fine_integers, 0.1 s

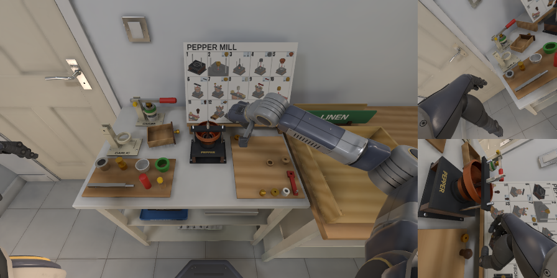R 601 -121 104, 39 -30 -87, 61 79 0, 20, tips 16 23 107, 17 71 107, 6 43 74, -10 40 66, -22 39 59. L 328 479 197, 0 0 -100, -100 0 0, 96, tips 15 12 123, 21 -106 124, 4 -106 125, -13 -107 122, -28 -104 102. Base. Head 0 49. Camera 111 1 579, 66 0 -75, 0 -100 0
60108,-12130,10366,8521,25035,-2264,1966,1649,2265,10694,1712,7143,10723,612,4319,7415,-979,4007,6583,-2156,3901,5932,32805,47885,19687,22198,-22180,-2,9600,1503,1205,12306,2109,-10569,12422,400,-10623,12529,-1253,-10689,12155,-2813,-10438,10222,0,0,0,20,8497

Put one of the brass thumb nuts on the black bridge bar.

60289,-12663,9244,7503,24880,-2195,2003,1645,2274,10693,1709,7147,10718,613,4378,7355,-984,4004,6575,-2134,3894,5934,32814,47900,19670,22207,-22189,-1,9600,1503,1205,12306,2109,-10569,12422,400,-10623,12529,-1253,-10689,12155,-2813,-10438,10222,2,0,0,47,8494
